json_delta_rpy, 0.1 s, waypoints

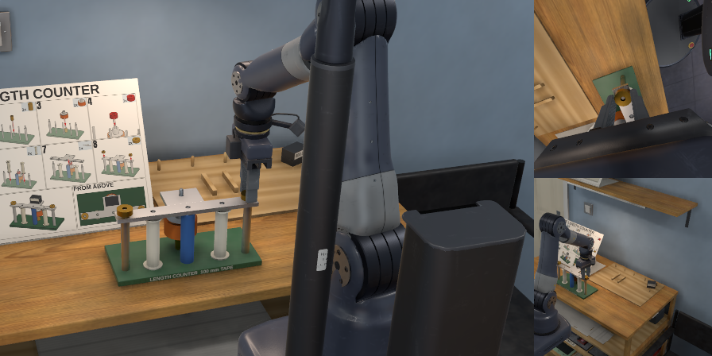R 429 64 1009, 0 0 -100, -100 5 0, 28. Base. Camera -951 588 1805, 82 -33 -46, -35 -94 6

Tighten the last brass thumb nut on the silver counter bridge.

{"arm": {"position": {"x": 0.5, "y": 0.3, "z": 1.3}, "rotation": {"roll": 0.0, "pitch": 0.0, "yaw": -0.8}, "grip": 0.00}, "base": {"forward": 0.2, "left": -0.3, "turn_left": 0.0}}
